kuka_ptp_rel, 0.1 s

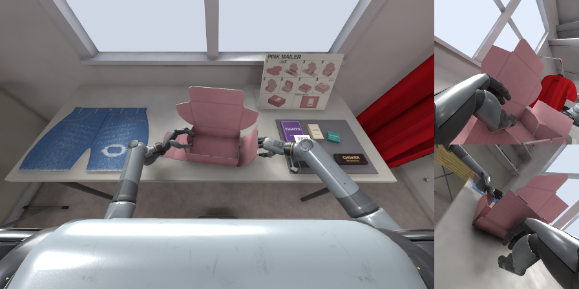R joints -8 45 -14 109 91 -46 -62, 463 -203 36, 19 35 -92, 46 79 39, 24, tips 18 29 122, 26 69 124, 6 70 124, -14 68 121. L joints -1 14 5 84 112 -68 -32, 498 125 92, -7 -98 -16, -91 13 -38, 33, tips 17 -22 124, 26 -71 125, 6 -71 125, -15 -71 121. Torso joints 668. Base. Camera 116 -1 668, 53 0 -85, 0 -100 0

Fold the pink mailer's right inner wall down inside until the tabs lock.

R: PTP_REL {A1 0.74, A2 -0.59, A3 -0.65, A4 0.09, A5 -0.26, A6 0.03, A7 -0.03}
R: GRIP(21.2)
R: SET_thumb({thumb_x -0.3, thumb_y 0.9, thumb_z 0.3})
R: SET_index({index_x -0.2, index_y -1.3, index_z 0.3})
R: SET_middle({middle_x 0.0, middle_y -1.1, middle_z 0.3})
R: SET_ring({ring_x 0.1, ring_y -1.9, ring_z 0.0})
L: PTP_REL {A1 0.03, A2 0.00, A3 0.01, A4 -0.05, A5 0.01, A6 -0.02, A7 -0.01}
L: GRIP(37.9)
